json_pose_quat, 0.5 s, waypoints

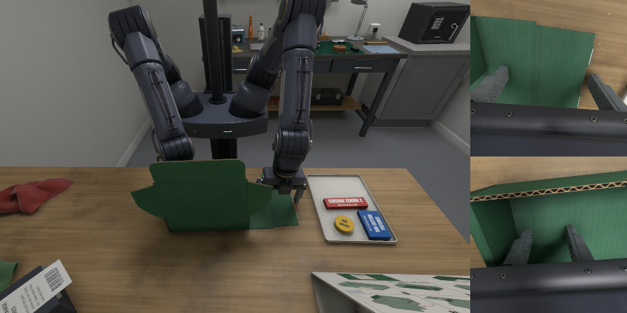R 521 -34 875, 0 0 -100, -6 100 0, 46. L 500 236 885, 1 -5 -100, -7 100 -5, 110. Base. Camera 916 135 1422, -76 -5 -65, -4 100 -2
{"right": {"position": [0.521, -0.034, 0.875], "rotation": [0.001, -0.031, 1.000, 0.000], "gripper": 0.046}, "left": {"position": [0.500, 0.236, 0.885], "rotation": [0.003, -0.033, 0.999, -0.025], "gripper": 0.110}, "base": [0.000, 0.000, 0.000]}

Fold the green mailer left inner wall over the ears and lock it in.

{"right": {"position": [0.520, -0.032, 0.861], "rotation": [0.000, -0.031, 1.000, -0.001]}, "left": {"position": [0.501, 0.229, 0.873], "rotation": [0.003, -0.037, 0.999, -0.025]}}
